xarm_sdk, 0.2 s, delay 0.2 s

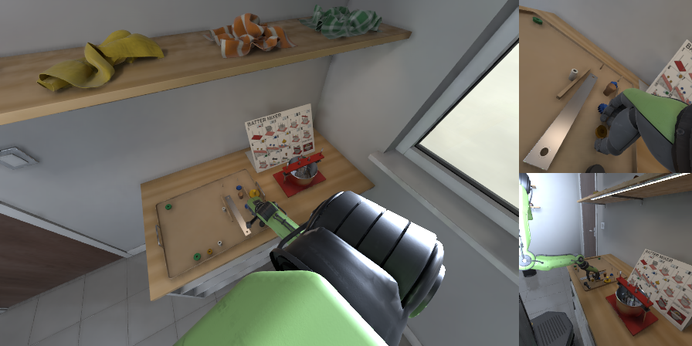R 397 -265 27, 0 0 -100, 97 -26 0, 34, tips 15 22 125, 24 71 126, 6 71 125, -10 40 66. Base. Head -41 53. Camera 106 -49 824, 46 -40 -80, -65 -76 0
arm.set_servo_cartesian([396.9, -264.5, 27.1, 180.0, 0.0, 75.0])
arm.set_gripper_position(298)
arm.move_thumb(15.2, 22.3, 124.7)
arm.move_index(23.5, 70.8, 125.6)
arm.move_middle(6.1, 71.1, 125.2)
arm.move_ring(-10.0, 40.3, 66.3)
base.move(0.0, 0.0, 0.0)
head.move(-40.8, 52.7)

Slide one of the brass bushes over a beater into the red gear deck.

arm.set_servo_cartesian([396.7, -264.8, 23.0, 180.0, 0.1, 75.3])
arm.set_gripper_position(243)
arm.move_thumb(15.2, 28.3, 124.7)
arm.move_index(23.5, 65.8, 125.6)
arm.move_middle(6.1, 67.1, 125.1)
arm.move_ring(-9.8, 40.4, 66.9)
base.move(-0.1, 0.0, 0.0)
